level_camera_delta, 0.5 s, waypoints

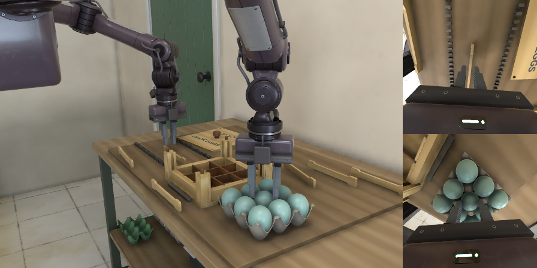R 119 335 712, 0 100 0, 96 0 -27, 36. L -115 350 1148, 0 100 0, 88 0 47, 16. Base. Camera 416, -1 28 96, 100 3 0

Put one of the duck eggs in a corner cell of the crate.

R500502499500500500517 L501501500500500500500 B501500500
